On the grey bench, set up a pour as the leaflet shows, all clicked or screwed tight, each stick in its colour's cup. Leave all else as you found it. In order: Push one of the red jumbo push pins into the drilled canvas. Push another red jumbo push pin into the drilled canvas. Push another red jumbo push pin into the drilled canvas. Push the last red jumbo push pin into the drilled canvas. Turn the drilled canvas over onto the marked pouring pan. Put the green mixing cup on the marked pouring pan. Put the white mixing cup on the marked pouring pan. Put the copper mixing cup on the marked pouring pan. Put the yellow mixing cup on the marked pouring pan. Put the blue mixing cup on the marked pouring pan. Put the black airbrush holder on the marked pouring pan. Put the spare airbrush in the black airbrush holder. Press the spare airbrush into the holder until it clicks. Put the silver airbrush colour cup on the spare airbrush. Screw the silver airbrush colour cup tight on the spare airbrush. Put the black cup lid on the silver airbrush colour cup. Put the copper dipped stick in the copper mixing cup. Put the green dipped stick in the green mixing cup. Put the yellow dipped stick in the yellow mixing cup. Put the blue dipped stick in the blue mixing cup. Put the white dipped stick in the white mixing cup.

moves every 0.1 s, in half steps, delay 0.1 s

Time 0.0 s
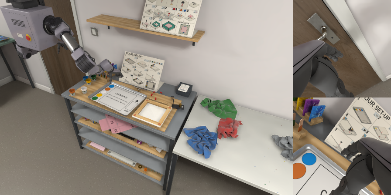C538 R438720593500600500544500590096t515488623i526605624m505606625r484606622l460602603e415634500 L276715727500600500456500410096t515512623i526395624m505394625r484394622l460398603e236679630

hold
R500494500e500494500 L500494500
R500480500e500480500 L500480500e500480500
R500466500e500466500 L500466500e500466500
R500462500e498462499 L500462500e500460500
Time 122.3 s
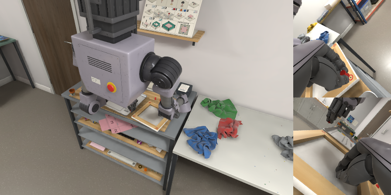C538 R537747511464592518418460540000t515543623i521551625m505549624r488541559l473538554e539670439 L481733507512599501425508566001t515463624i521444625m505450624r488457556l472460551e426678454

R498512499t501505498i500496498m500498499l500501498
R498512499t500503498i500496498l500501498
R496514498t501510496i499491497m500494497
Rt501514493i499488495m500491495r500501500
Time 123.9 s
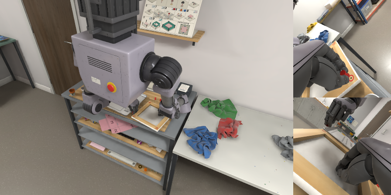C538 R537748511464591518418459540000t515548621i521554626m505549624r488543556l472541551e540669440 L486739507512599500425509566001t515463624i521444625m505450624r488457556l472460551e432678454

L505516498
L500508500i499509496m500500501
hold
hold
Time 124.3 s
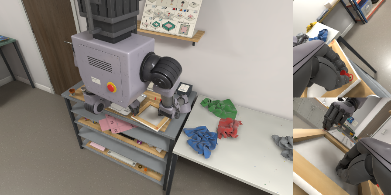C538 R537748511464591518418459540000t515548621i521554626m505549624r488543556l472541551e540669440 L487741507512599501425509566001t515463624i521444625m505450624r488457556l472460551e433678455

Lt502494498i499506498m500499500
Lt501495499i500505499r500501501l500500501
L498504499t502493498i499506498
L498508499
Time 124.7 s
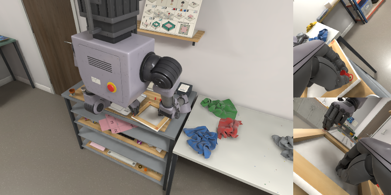C538 R537748511464591518418459540000t515548621i521554626m505549624r488543556l472541551e540669441 L487741507512599501425509566002t515463624i521443626m505449625r488457556l472460551e433678455

L498510499t502492497i499508497m500502499
L498512499t502491497m500504498r500499499l500500499
L498510499t502489497i499509497m500505498
L499508497t502487496i499510497
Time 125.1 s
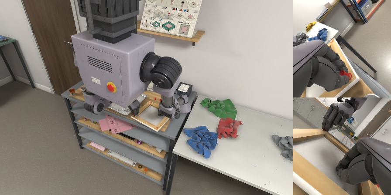C538 R537748511464591518418459540000t515548621i521554626m505549624r488543556l472541551e540669441 L487743507512599501425509566000t514463624i521444625m505451624r488457556l472460551e433678455

Lt503485495i499511496m500504498
Lt503483494i499512496
Lt504481493i499513495m500505497
hold
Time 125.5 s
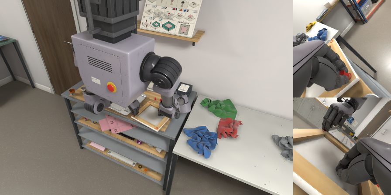C538 R537748511464591518418459540000t515548621i521554626m505549624r488543556l472541551e540669440 L487743507512599501425509566000t514462624i521444625m505452624r488457556l472460551e433678455

hold
Lt504478491i499515494m500506497
L501512498t505472488i499518492m500509495
L501518498t505472487
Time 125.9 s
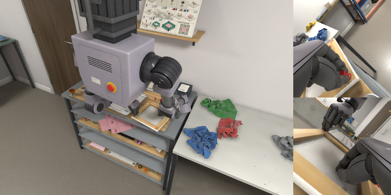C538 R537748511464591518418459540000t515548621i521554626m505549624r488543556l472541551e540669440 L487743507512599501425509566000t514462624i521444625m505452624r488457556l472460551e433678455

R496514495 L501520498t506471487i498519491
L499520497
R496514495 L501516498
L499518497
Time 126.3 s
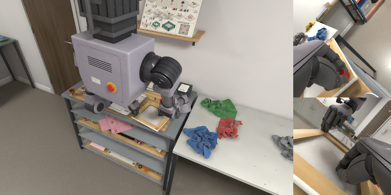C538 R537748512464591518418459540000t515548621i521554626m505549624r488543556l472541551e540669441 L487745507512599501425509566000t513461624i521444625m505453623r488457556l472460551e433678455

L499520497t506471486i499517493m500510494
R497516494 L499522497
hold
L500522496
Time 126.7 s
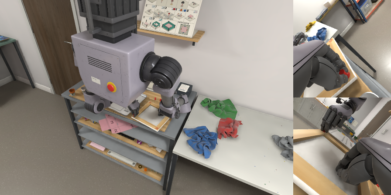C538 R537748512464591518418459540000t515548621i521554626m505549623r488543556l472541551e541669441 L486745507512599501425509566000t513460623i521443626m505453623r488457556l472460551e433678456

hold
R495514493
hold
hold
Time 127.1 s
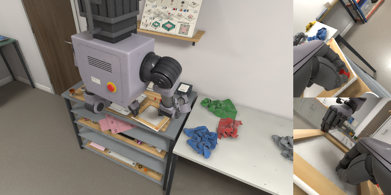C538 R537748512464591518418459540000t515548621i521554626m505549623r488543556l472541551e540669441 L486745507512599501425509566000t513460623i521444626m505453623r488457556l472460551e433678456

hold
L500520496
L500514496
L500508496
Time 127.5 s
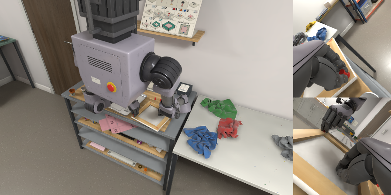C538 R537748512464591518418459540000t515548621i521554626m505549623r488543556l472541551e540669441 L486745507512599501425509566000t513460623i521444626m505453623r488457556l472460551e433678456

L500502496
L502496496
L501492498
L501490498
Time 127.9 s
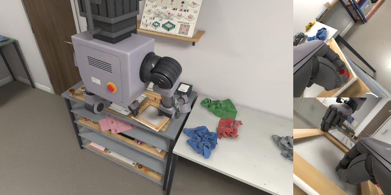C538 R537748512464591518418459540000t515548621i521554626m505549623r488543556l472541551e540670441 L486744507512599501425508566000t514460623i521443626m505453623r488457556l472460551e433678455

L501492498
hold
R497516494
hold
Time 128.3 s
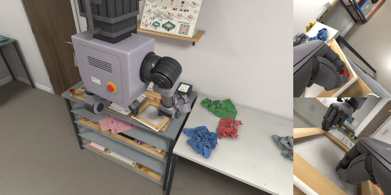C538 R537748512464591518418459540000t515548621i521554626m505549623r488543556l472541551e540669441 L487743507512599501425509566000t514460623i521443626m505453623r488457556l472460551e433678455

hold
hold
hold
L499504497t503480492i499513495m500507496
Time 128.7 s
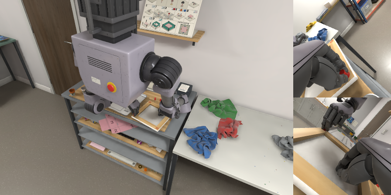C538 R537748512464591518418459540000t515548621i521554626m505549623r488543556l472541551e540669441 L487743507512599500425509566000t514460623i521443626m505453623r488457556l472460551e433678455

R495516493 L501506498t501494498i500504499m500502499
Lt500501500i500499500m500499500
hold
Li500499500m500499500
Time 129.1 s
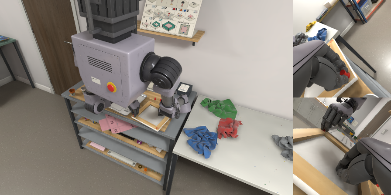C538 R537748512464591518418459540000t515548621i521554626m505549624r488543556l472541551e540669441 L487744507512599501425509566001t514463624i521442626m505452624r488457556l472460551e433678455

Lt500500499i500499500m500499500
Lt500502500i500497500m500496500
L498498499t500507500i501493499m500488500r500502503l500501503
L496480498t501511500i501493499m500483501r500501505l501502505
